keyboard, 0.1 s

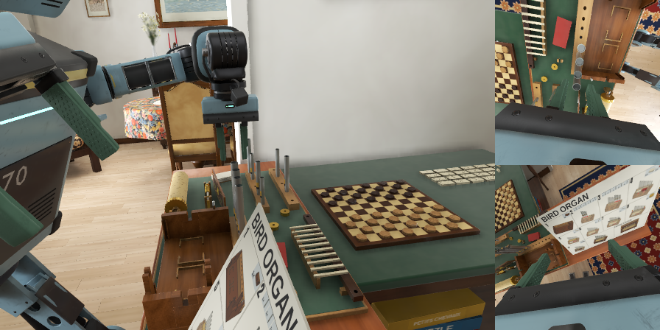R -144 88 228, 50 87 7, -5 11 -99, 110. L -41 219 650, 0 100 0, -100 0 -5, 34. Base. Camera 453, -2 36 93, 100 5 0

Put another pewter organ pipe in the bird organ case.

L> a5 w22 e2
